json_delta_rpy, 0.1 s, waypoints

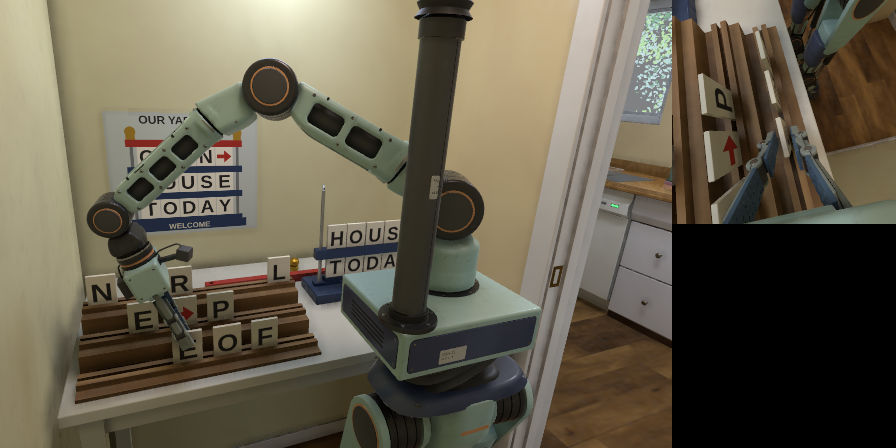R 242 442 82, 0 -38 -93, -100 -1 0, 24. Base. Camera -571 482 572, 87 -39 -30, -39 -92 6

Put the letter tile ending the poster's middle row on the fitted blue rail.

{"arm": {"position": {"x": 0.1, "y": -0.4, "z": 1.0}, "rotation": {"roll": 0.4, "pitch": 0.0, "yaw": 0.1}, "grip": 0.00}, "base": {"forward": 0.1, "left": -0.7, "turn_left": 0.0}}
